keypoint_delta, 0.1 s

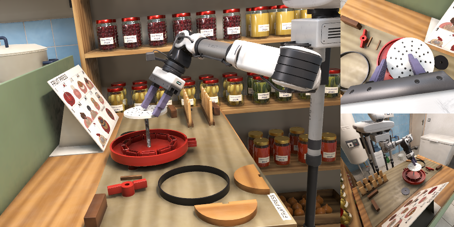R -80 257 979, -57 80 -18, -53 -18 83, 58. Base. Camera 432, -2 27 96, 100 8 0

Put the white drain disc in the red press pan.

R500500502492499512503501495 B500500500
